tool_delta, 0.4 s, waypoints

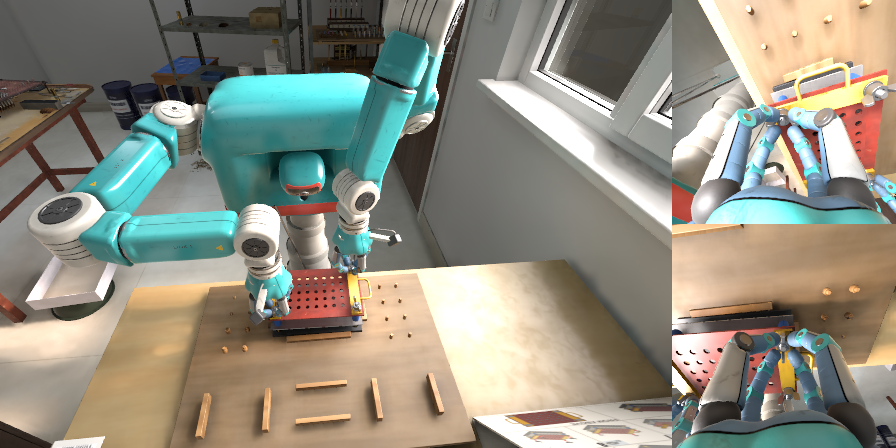R -123 560 361, 0 100 0, -70 -1 72, 17, tips 0 -15 123, 14 0 124, 0 15 123, -14 0 123. L 38 559 472, 0 100 0, 50 0 -86, 17, tips 0 16 124, 15 0 123, 0 -14 124, -15 0 123. Base. Camera 671, 0 67 74, 100 -1 0

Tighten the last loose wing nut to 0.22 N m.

R499501500500500544491t500505499i493500499m500495499r505500500 L501500500500500581495t500500499i500500500m500504499r508500501 B500500500
